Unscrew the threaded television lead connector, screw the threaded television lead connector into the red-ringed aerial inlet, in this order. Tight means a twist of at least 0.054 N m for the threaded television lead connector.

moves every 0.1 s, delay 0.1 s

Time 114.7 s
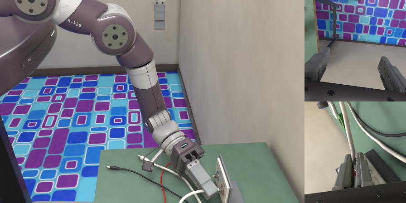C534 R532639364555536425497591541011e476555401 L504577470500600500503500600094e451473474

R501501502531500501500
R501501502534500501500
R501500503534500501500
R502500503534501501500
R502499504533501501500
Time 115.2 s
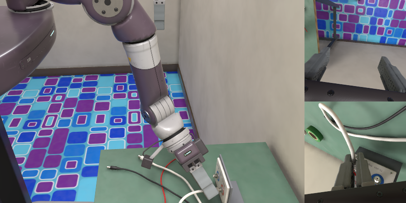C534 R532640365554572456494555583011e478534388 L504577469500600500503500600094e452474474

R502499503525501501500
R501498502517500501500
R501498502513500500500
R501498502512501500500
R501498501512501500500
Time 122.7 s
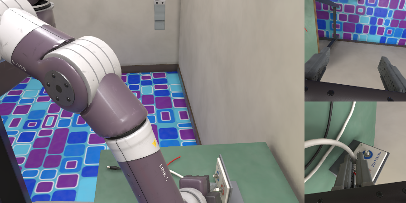C534 R531640368544554572495421562011e472551343 L504577469501600500503500600094e451473474

hold
hold
R500500500490501499508
R501501499478501498500
R502501498466501497500
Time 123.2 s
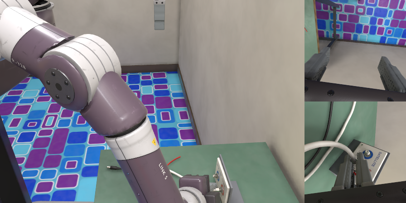C534 R531640368545557568496425566011e473548344 L504577469501600500503500600094e452473474

R501500498459500498500
R498499499462500499500
R497499499468500499500
R498499498471500499500
R498499498475500500500e490498534 Le502501500
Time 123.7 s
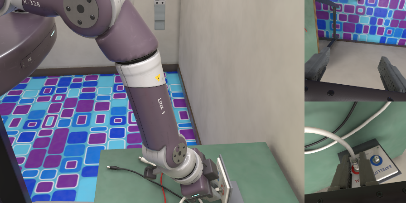C534 R533640366550584522493479597019e478529360 L504577470500600500503500600094e451473474

R498500499479500500500
R498499500482500500500
R498499500483500500500
R498499499483500499500
R498500498480501499500
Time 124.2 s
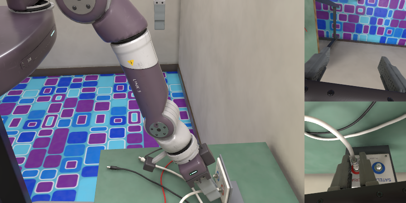C534 R533640366551585490493516598019e472529374 L504577469501600500503500600094e452473474

R499499497469501498500
R498498496458501498500
R496497495453501498500
R496496497455501498500
R496495498462501498500
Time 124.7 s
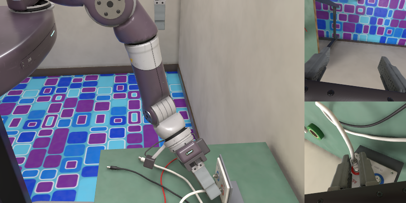C534 R533640364554563444495569572019e478539393 L504577470501600500503500600094e451473474

R496496498472501498496
R497498499484500499500
R498499499494500499496
hold
R499499500500500500497
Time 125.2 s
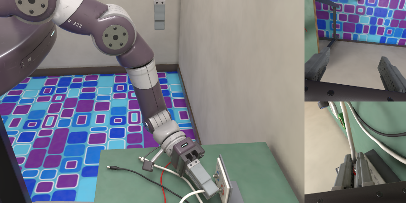C534 R532639364555533423497593538011e476557401 L504577470501600500503500600094e451473474

R499499500500500500500
R499499500502500500500
R499500500508500500500
R500500501516500500500
R500501501525500501500
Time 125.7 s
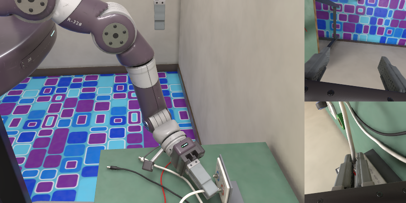C534 R532639364555537425497591542011e477554401 L504577470500600500503500600094e452473474

R500501502532500501500
R501501502534500501500
R501501502534500502500
R502500503534500502500
R502499503532501501500
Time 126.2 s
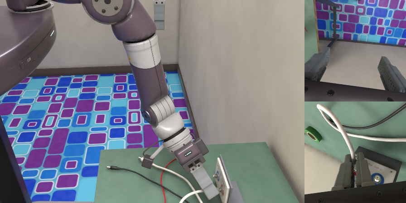C534 R532640365553574458493553585011e478533387 L503577469501600500503500600094e452473474

R501499503524501501500
R501499502517501501500
R501498502514501500500
R501498501512501500500
R501498501514501500500
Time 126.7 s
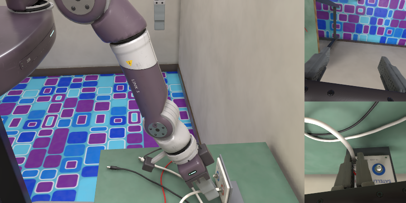C534 R532641366550586494493511599011e471530373 L504577469500600500503500600094e452473474

R502498501519501500500
R502498502523500500500
R502498503526501500500
R502498503530501501500
R501498503533501501500
